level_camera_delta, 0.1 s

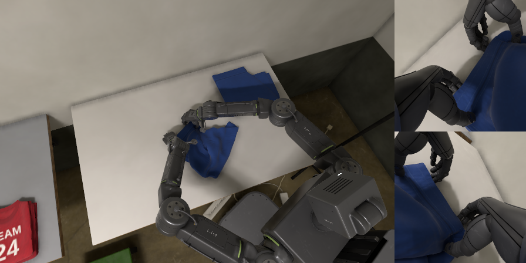R -22 1065 499, 5 100 -2, -94 5 34, 46, tips 13 9 105, 17 68 105, 3 68 105, -11 69 102, -23 69 93. L -102 1066 401, 2 100 -2, 50 -3 -87, 48, tips 12 -8 105, 17 -68 105, 3 -69 105, -11 -70 102, -22 -69 93. Base. Camera 1080, 1 92 40, 100 -1 0

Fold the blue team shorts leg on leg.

R500503500500500500481t500504500i500495500m500495500r500495500l499502499 L499503500500500500481t500495500i500505500m500505500r500505500l499498499 B500500500
